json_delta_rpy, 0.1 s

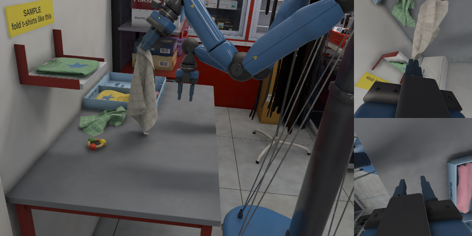R 495 -160 923, 1 10 -99, 100 -9 0, 40. L 649 49 1185, 56 26 -79, -68 68 -26, 2. Base. Camera 457 1141 1443, 5 -90 -43, -99 -8 7

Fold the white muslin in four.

{"left": {"grip": 0.00}}
